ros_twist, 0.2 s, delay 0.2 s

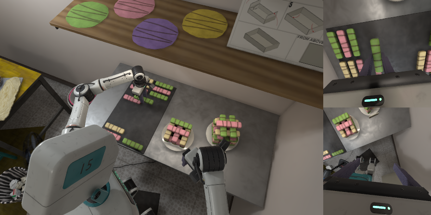R 384 -179 412, 0 0 -100, 0 -100 0, 128. L 509 415 105, 1 1 -100, -88 -48 -1, 31. Base. Camera 212 -228 1175, 28 42 -86, 80 -60 -3

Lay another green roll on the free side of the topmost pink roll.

right_twist: {linear: {x: 0.000, y: 0.000, z: 0.000}, angular: {x: 0.00, y: 0.00, z: 0.00}}
right_gripper: {position: 0.128}
left_twist: {linear: {x: -0.007, y: -0.234, z: 0.067}, angular: {x: 0.00, y: 0.00, z: 0.00}}
left_gripper: {position: 0.031}
cmd_vel: {linear: {x: 0.000, y: 0.000}, angular: {z: 0.00}}
